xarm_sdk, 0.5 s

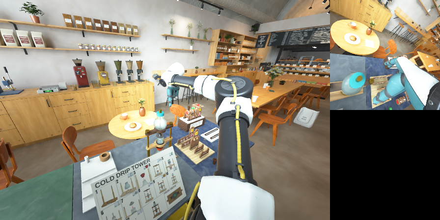R 413 -712 1241, 0 1 -100, 54 -84 0, 96, tips 15 -11 123, 24 106 124, 6 106 126, -10 40 66, -22 39 60. Base. Head -57 23. Camera 54 -85 1501, 49 -77 -40, -84 -54 2
arm.set_servo_cartesian([413.1, -711.7, 1240.7, -179.8, -0.4, 32.8])
arm.set_gripper_position(850)
arm.move_thumb(15.3, -11.3, 123.3)
arm.move_index(24.1, 105.6, 124.4)
arm.move_middle(6.4, 106.3, 125.6)
arm.move_ring(-10.1, 40.1, 65.8)
arm.move_little(-21.6, 38.9, 59.8)
base.move(0.0, 0.0, 0.0)
head.move(-57.3, 22.8)

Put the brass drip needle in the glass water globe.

arm.set_servo_cartesian([393.8, -737.6, 1251.6, -180.2, 0.0, 32.8])
arm.move_thumb(15.3, -12.4, 123.0)
arm.move_index(24.1, 105.6, 124.8)
arm.move_middle(6.4, 106.6, 125.5)
arm.move_ring(-10.1, 40.2, 65.2)
arm.move_little(-21.3, 38.9, 59.8)
head.move(-57.2, 22.8)
